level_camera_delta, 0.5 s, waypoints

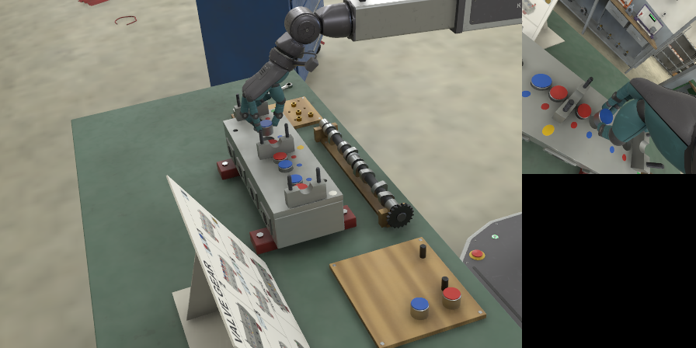R -74 716 1296, -1 100 0, -96 0 -29, 24, tips 16 26 122, 24 65 123, 6 65 122, -8 28 65, -16 31 56. Base. Camera 850, -6 55 83, 99 12 0

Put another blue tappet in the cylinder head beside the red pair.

R500516500500500500486t502513496i499491498m500497499r500500499l501500502 B500501500
